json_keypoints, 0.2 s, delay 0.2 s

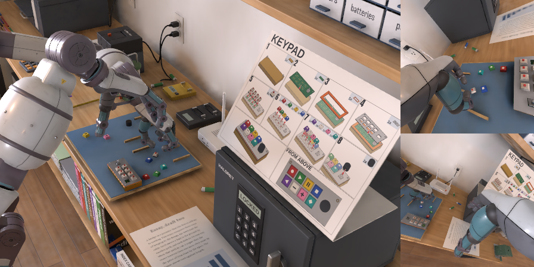R 498 -546 340, 0 0 -100, 100 0 0, 119, tips 21 -14 152, 30 130 154, 6 130 155. L 656 -290 46, -1 1 -100, -74 67 1, 10, tips 24 -36 133, 26 -80 135, 9 -54 93. Camera 243 -1536 1018, 34 75 -57, 92 -40 1
{"right": {"points": [498.0, -545.6, 459.8, 428.5, -545.6, 339.8, 567.5, -545.6, 339.8], "thumb": [21.3, -13.5, 151.9], "index": [30.0, 129.6, 153.6], "middle": [5.7, 130.2, 154.5]}, "left": {"points": [656.6, -290.5, 166.3, 644.8, -279.8, 46.5, 667.2, -299.9, 46.2], "thumb": [23.9, -36.5, 133.4], "index": [25.9, -79.5, 135.5], "middle": [8.7, -54.4, 92.9]}}

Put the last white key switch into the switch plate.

{"left": {"points": [648.8, -295.0, 158.6, 639.6, -286.8, 38.7, 656.7, -301.8, 38.5], "thumb": [23.8, -39.5, 133.3], "index": [26.3, -71.6, 135.5], "middle": [8.7, -54.5, 93.0]}}
